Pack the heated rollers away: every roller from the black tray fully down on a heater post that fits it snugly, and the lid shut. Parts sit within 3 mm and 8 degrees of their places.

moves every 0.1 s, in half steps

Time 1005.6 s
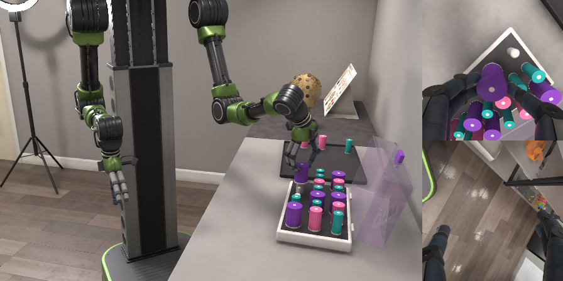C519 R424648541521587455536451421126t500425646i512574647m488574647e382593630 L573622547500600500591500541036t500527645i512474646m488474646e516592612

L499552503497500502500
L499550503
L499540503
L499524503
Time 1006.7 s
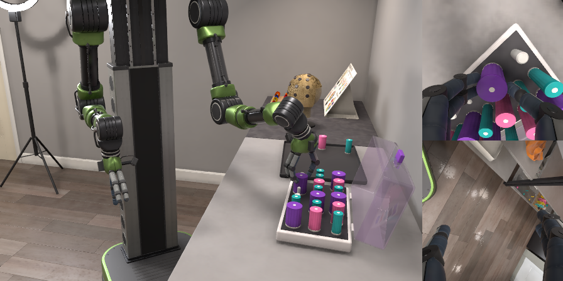C519 R424648541521587455536451421126t500425646i512574647m488574647e382593630 L573632547499600498591501541037t500528645i512474646m488474646e515593614

L498490501t500502500i500498500m500498500
L498476501t500503500i500497500m500497500
L503462505
L517454527500498500500
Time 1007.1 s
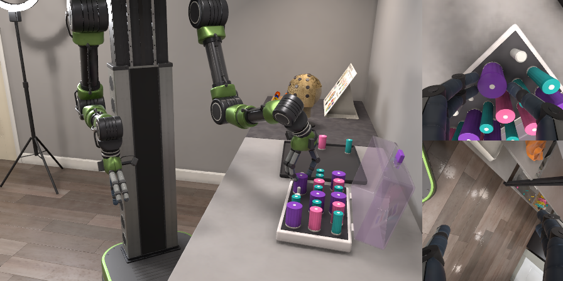C519 R424648540521587455536451421126t500425646i512574647m488574647e382593630 L573629547499600498591501541042t500531645i512471647m488471647e515593614

L537458555500496500500i500498500m500498500
L559466584501494502500
L574476608501492502500t500501500
L583486619501490502500
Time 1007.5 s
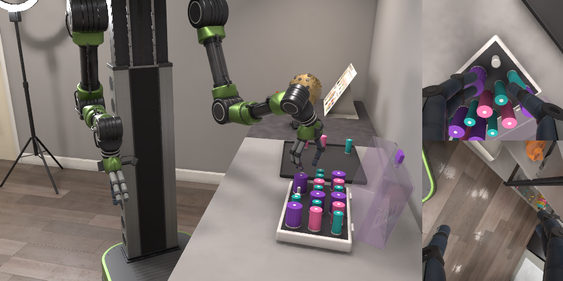C519 R424648541521587455536451421126t500425646i512574647m488574647e382593630 L581623558499600498590502543045t500531645i512469647m488470647e517594617

L585494624501490502500
L586500626502488499500
L586504626502488499500
L585506627502488499500
